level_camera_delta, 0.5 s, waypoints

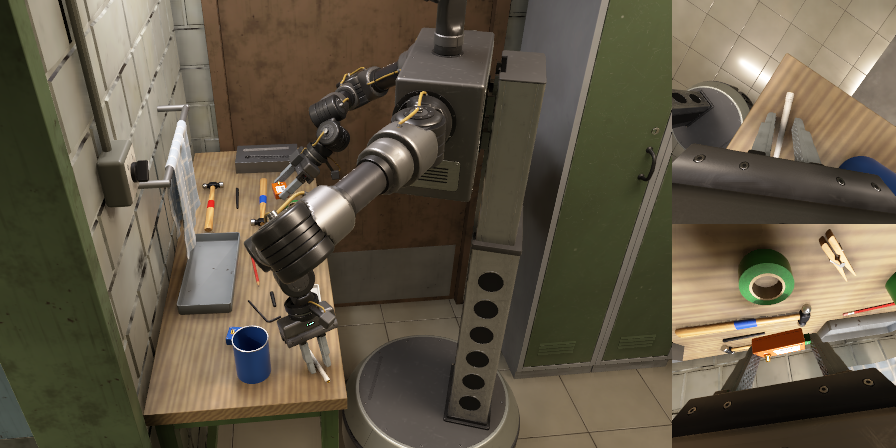R -161 886 1484, -71 68 -18, 25 0 -97, 69. L -44 954 888, 22 95 -23, -89 10 -45, 24. Base. Camera 971, 0 56 83, 100 1 0

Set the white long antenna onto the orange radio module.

R499500500500501499490 L500500500500500500476 B500500500
